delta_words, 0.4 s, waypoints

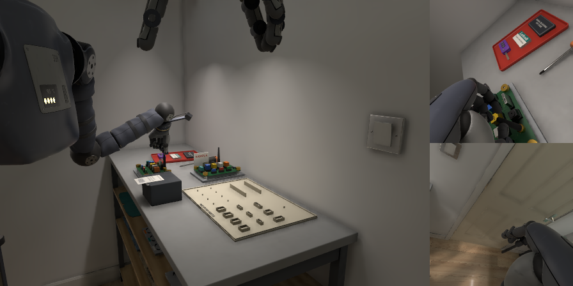R -8 -39 304, 0 100 0, 100 0 6, 96, tips 15 -12 123, 21 106 124, 4 106 125, -13 107 122, -28 104 102. L -218 315 1206, 1 100 1, 41 1 -91, 7, tips 18 -31 106, 18 -63 108, 6 -43 74, -10 -40 66, -21 -39 60. Base. Camera 414, 0 21 98, 100 0 0

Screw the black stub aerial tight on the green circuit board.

R left 2 L left 1 tipnear 1 ccw 1 close 7t500495500i501505500m500500500r499500500l500501499 B500500500
